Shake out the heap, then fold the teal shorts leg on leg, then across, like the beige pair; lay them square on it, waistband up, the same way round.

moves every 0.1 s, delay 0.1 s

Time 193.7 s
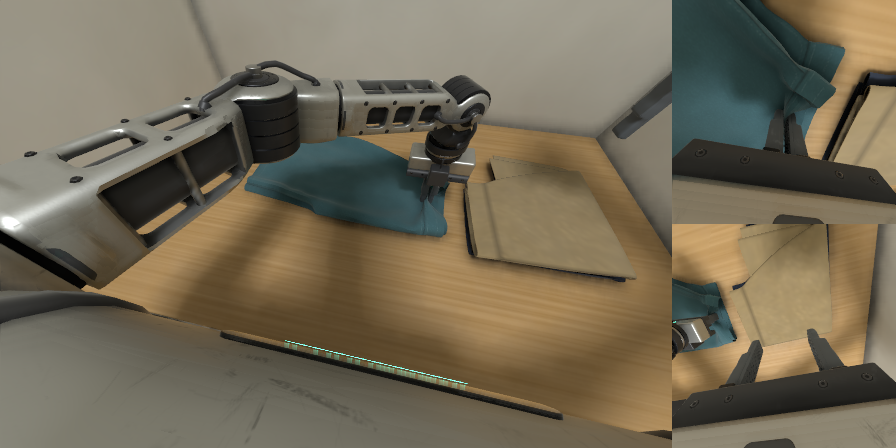C557 R606549315500600501598500479063e624508246 L553603332510599497595490471004e479540312 E512557

R504500495 L495504502499499501500 B500500489
R505501495499502500500 L494503502499498500500 B500500486
R505500495 L493503502500498500500 B500500482
R505500495500501500500e502499493 L492504503500498500500 B500500480
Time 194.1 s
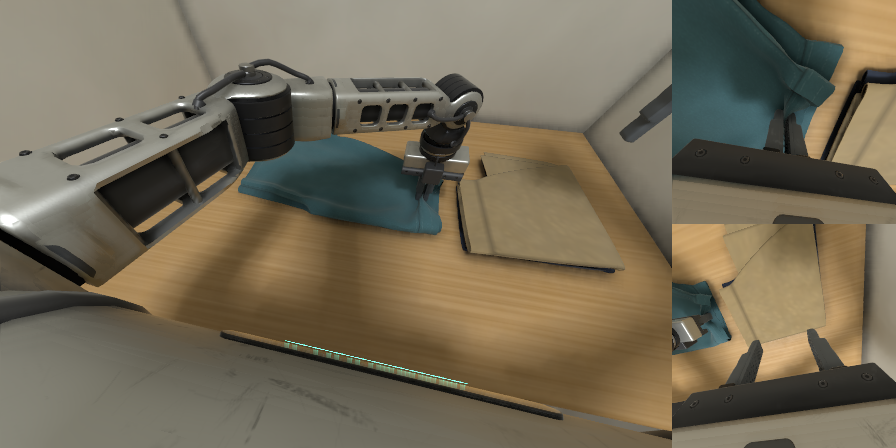C557 R608549313500600500597500477063e625509245 L550603333509600497596490473004e476540312 E512557

R505500495500501500500e502499492 L490503504499497500500 B500500479
R503500497500501500500 L487503504499497499500 B500500479
L486504505500497499500 B500500480
L486503505500496500500 B500500481
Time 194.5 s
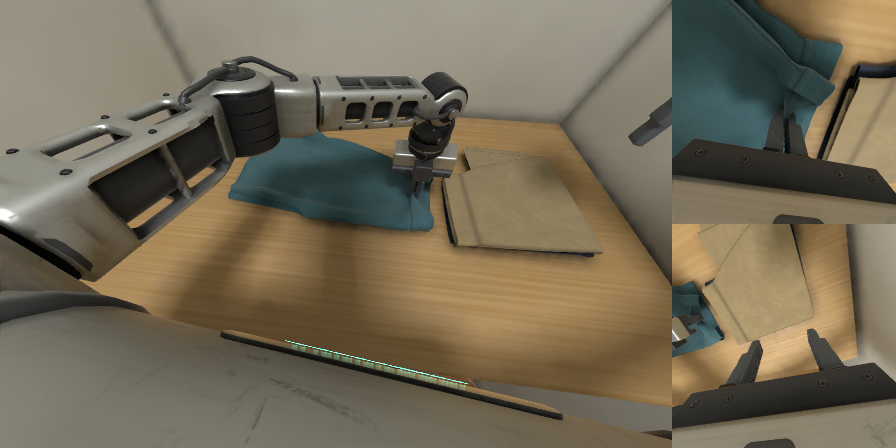C557 R609549311500600500597500476063e625509243 L545603335510600498597490477004e471540314 E512557

R499500501 L486503504499496500500 B500500483
R498501503500499500500 L487504504499497500500 B500500486
R497501505 L487504503499497500500 B500500489
R496500505500499500500 L488504503500497500500 B500500493
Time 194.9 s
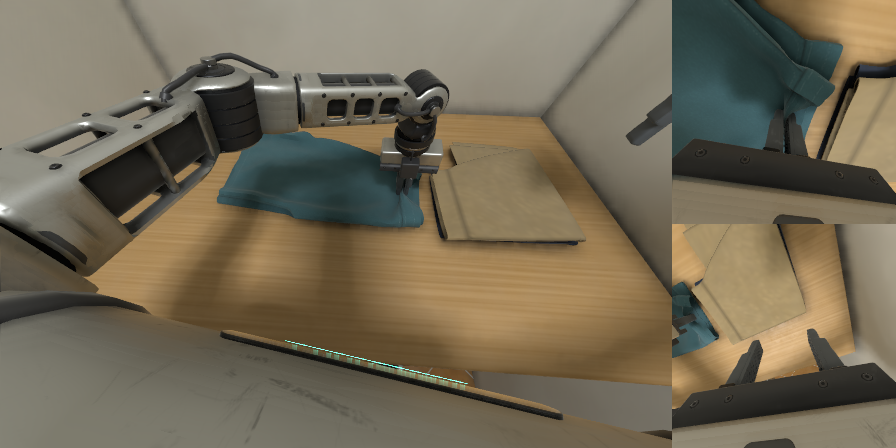C557 R609549312500600500597500477063e625509243 L539603338510599498598490482004e465540316 E512557

R495500506500498500500 L490504503500498501500 B500500497
R495500507 L491504503499498501500
R496500506500499500500 L492504503
R497500504 L493504502500499501500
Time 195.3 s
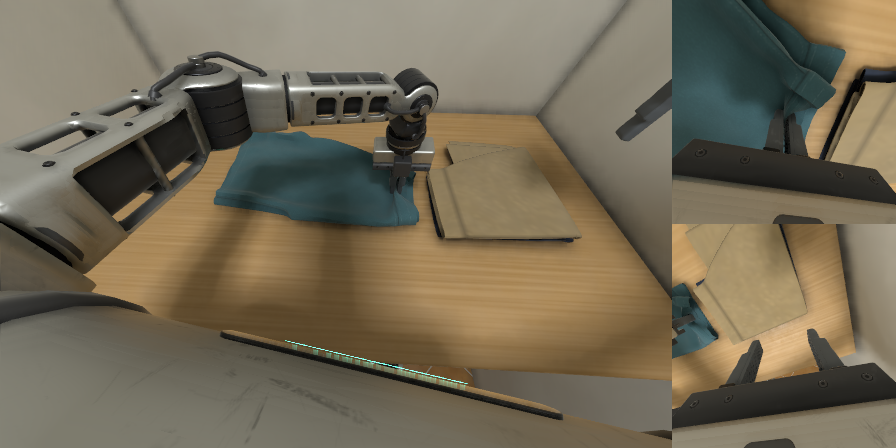C557 R607549314500600500598500479063e624508245 L536603339510599498598489486004e462540317 E512557

hold
hold
L503499500500500501512
L506498499500499503526
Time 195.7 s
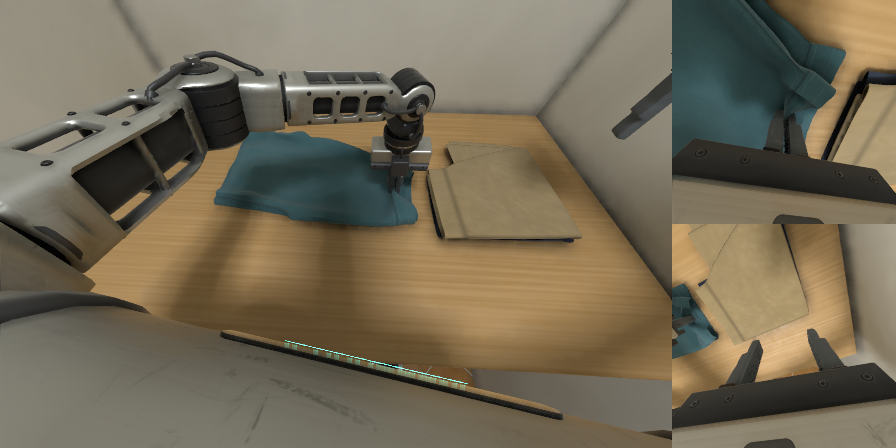C557 R606549315500600500598500479063e624508246 L535603339510599499599490486004e461540318 E512557

L508498499501499504500
R500500500 L507499499501500504514
L507499499500500503500
L508499499500500503514
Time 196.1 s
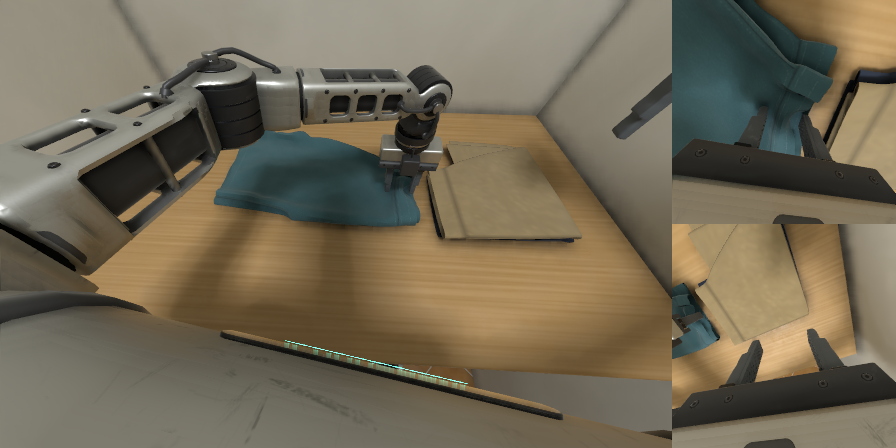C557 R606549315500600500598500479063e624508246 L538602338505600499599495487044e467539316 E512557

L508499499501500503500
L508499499501500504514
L508500499501500504500
L508500499501500503500
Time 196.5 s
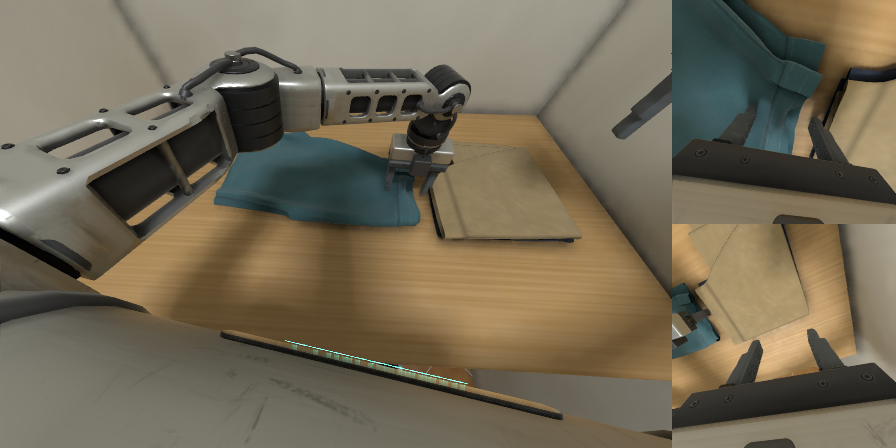C557 R606549315500600500598500479063e624508246 L541602338500600500599500487072e474538314 E512557

L504501500501500504500
L501501500500500505500
L501501500500500504500
L500501500501500503500
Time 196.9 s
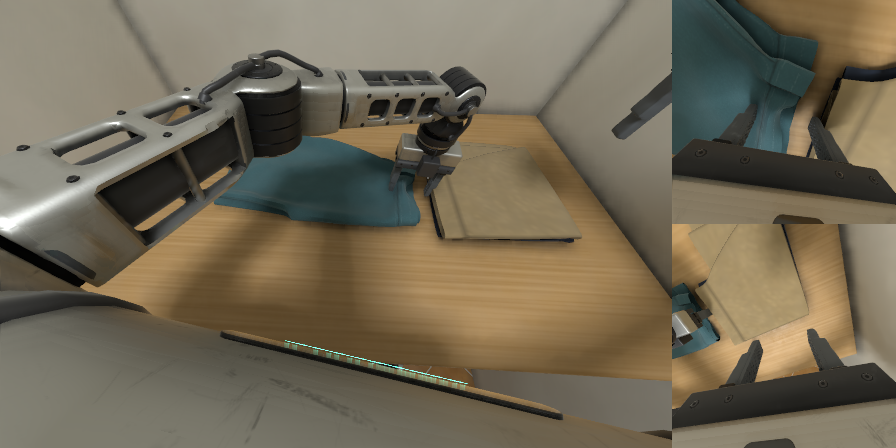C557 R606549315500600500598500479063e624508246 L543602338493600500599507487072e480538311 E512557

L500502500501500502500
hold
hold
L497503499
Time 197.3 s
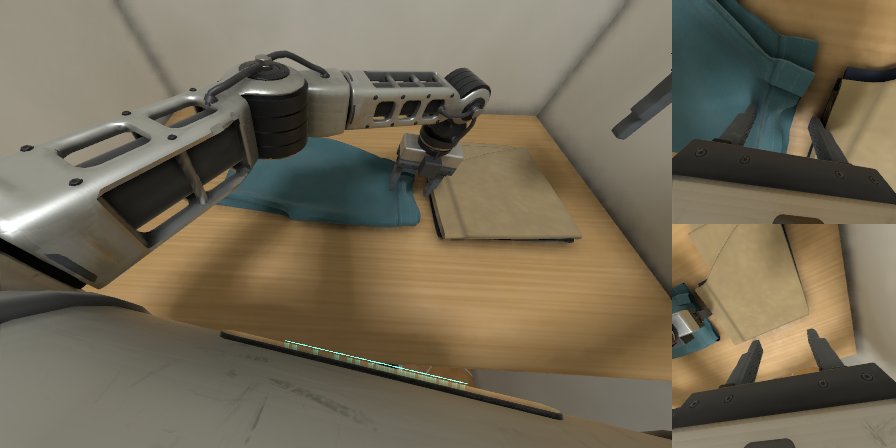C557 R606549315500600500598500479063e624508246 L543602338491600502599509487072e482538310 E512557

L493504499499501499500
L494503500
L497502500
L500501500
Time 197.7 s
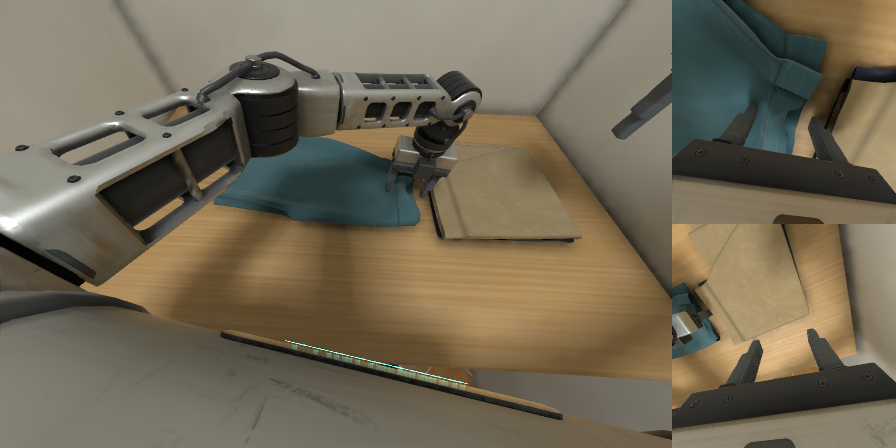C557 R606549315500600500598500479063e624508246 L541603338492600501599508486072e479538312 E512557

L500501500
hold
hold
hold
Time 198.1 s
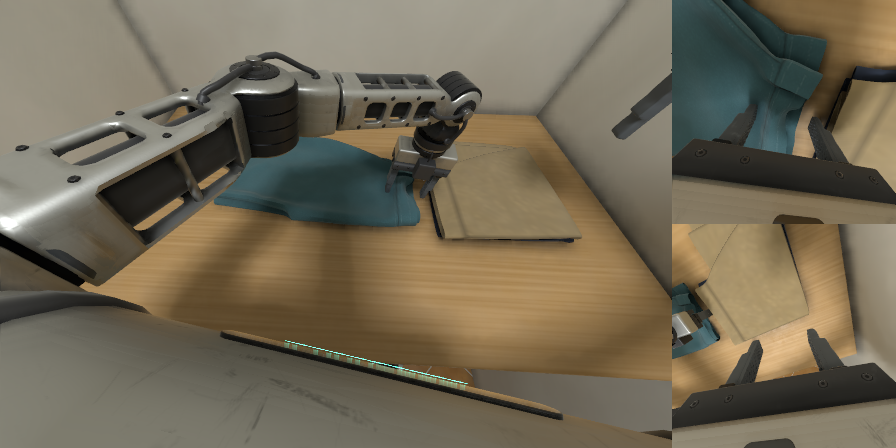C557 R606549315500600500598500479063e624508246 L541603338492600501599508486072e479538312 E512557

L499502500
L499503500
L499503500500499501500
hold
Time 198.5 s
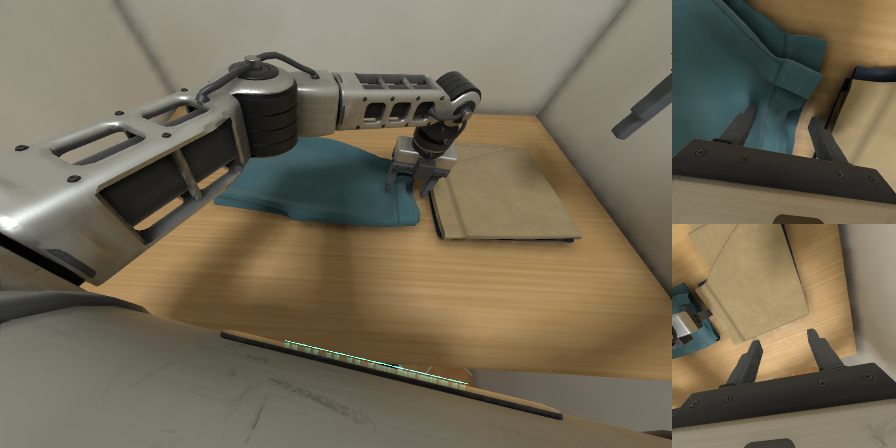C557 R606549315500600500598500479063e624508246 L541603338492600501599508486072e479538312 E512557

hold
L498503501500500501493
L496503501
L494503501501500502492
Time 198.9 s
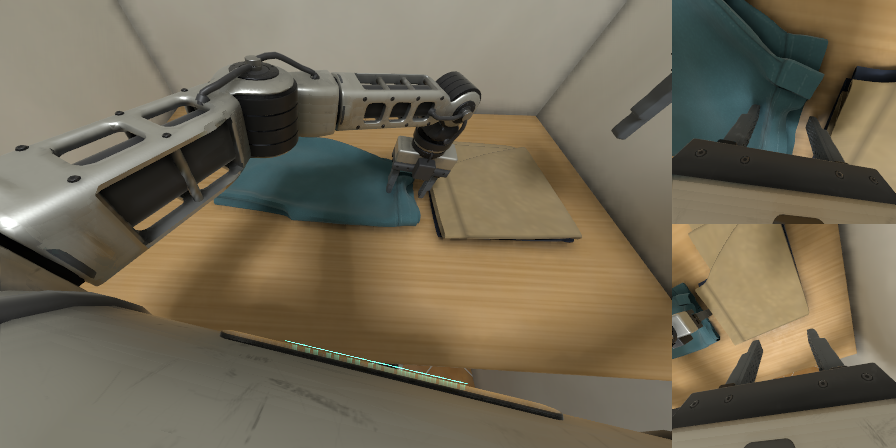C557 R606549315500600500598500479063e624508246 L541603338492600501599508486065e479538312 E512557

L493503501501500503500
L493503501500500503492
L492503502500500504500
L493502502500499504490
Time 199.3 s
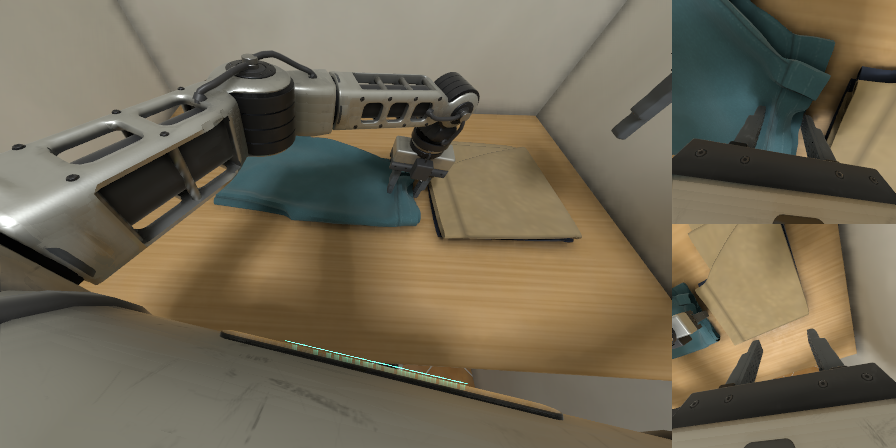C557 R606549315500600500598500479063e624508246 L540603338491600501599509486051e478538312 E512557

L492503502501499504490
L493502502501500504493
L491502502
L493502502500500502492
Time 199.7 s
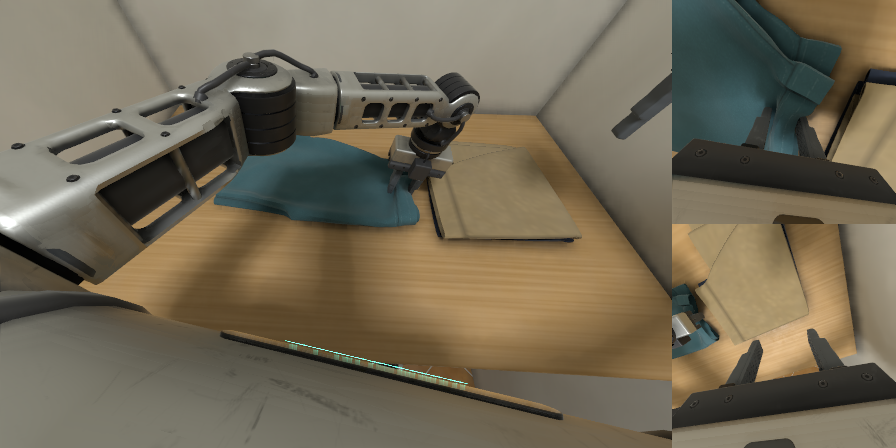C557 R606549315500600500598500479063e624508246 L538603338487599502598513486035e478538312 E512557

L493502502
L494502501500499501493
L494502501
L494502501500500501490
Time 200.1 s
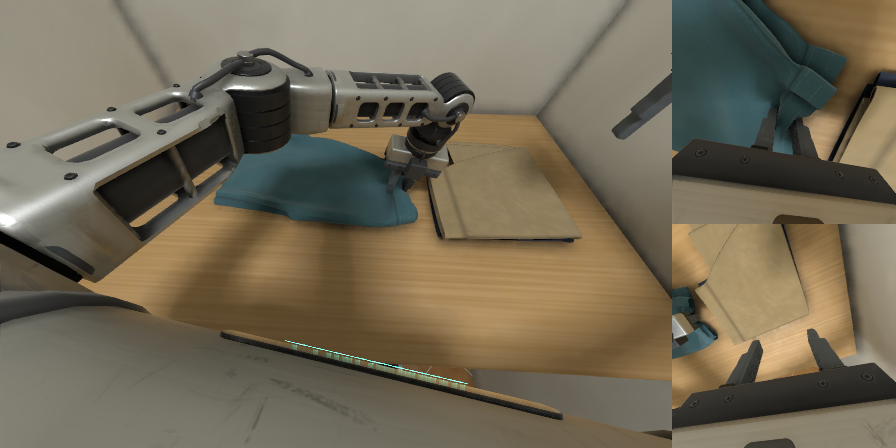C557 R606549315500600500598500479063e624508246 L536603338486599502598514487021e477538313 E512557

L495502501500500501490
L496502501500500500493
L497503501500500500493
L498503501500500500495
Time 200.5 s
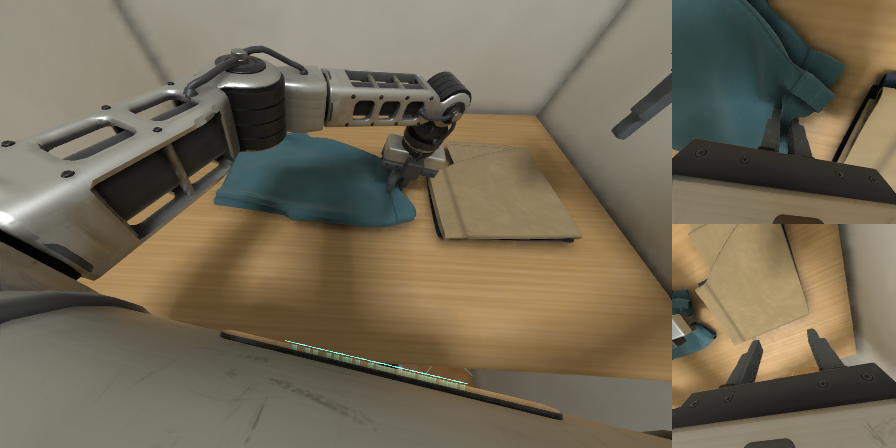C557 R606549315500600500598500479063e624508246 L534603339485599502598515487011e475538314 E512557

L499503501500500500495
L499503501500500500495
hold
hold
